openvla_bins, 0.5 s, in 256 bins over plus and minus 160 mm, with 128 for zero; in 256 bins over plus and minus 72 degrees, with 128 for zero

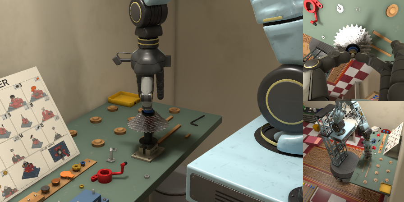R -9 11 1221, 0 93 37, 8 -36 93, 9, tips 0 -18 158, 30 97 176, 0 14 161, -30 95 176. Camera 618, 0 -93 -36

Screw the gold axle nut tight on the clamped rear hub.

129 128 128 128 198 155 0 128 128 128 128 128 128 128 128 128 128 128 128
